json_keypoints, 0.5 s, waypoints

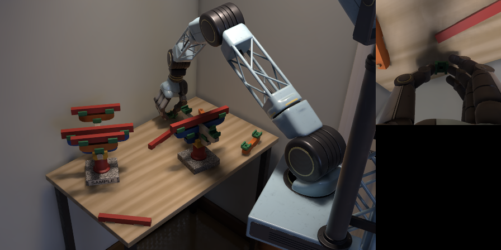R 771 -427 65, 16 -4 -99, 64 76 7, 27, tips 0 -19 177, 30 32 178, 0 32 179, -30 32 178. Camera -102 1185 1226, 36 -74 -56, -89 -45 1
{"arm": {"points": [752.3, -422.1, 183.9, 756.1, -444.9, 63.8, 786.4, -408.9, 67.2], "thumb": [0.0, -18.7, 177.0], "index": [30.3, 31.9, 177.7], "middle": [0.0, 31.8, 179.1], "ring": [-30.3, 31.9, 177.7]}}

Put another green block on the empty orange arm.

{"arm": {"points": [621.2, -474.9, 212.2, 627.4, -491.9, 92.5, 650.0, -469.0, 94.7], "thumb": [0.0, -6.7, 173.0], "index": [30.3, 32.2, 177.8], "middle": [0.0, 14.3, 174.4], "ring": [-30.3, 32.3, 177.8]}}
